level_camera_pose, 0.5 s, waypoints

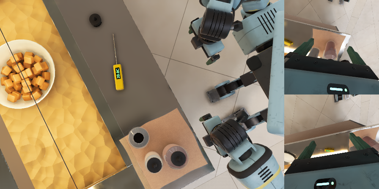R 188 957 281, 0 100 0, 46 0 -89, 110. L 225 1006 -11, 0 100 0, 46 0 -89, 110. Camera 1259, -1 99 12, 100 1 0
R547739320500600500546500411110 L556752247500600500546500411110

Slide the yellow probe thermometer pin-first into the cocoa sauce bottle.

R541743319498600501533502406072
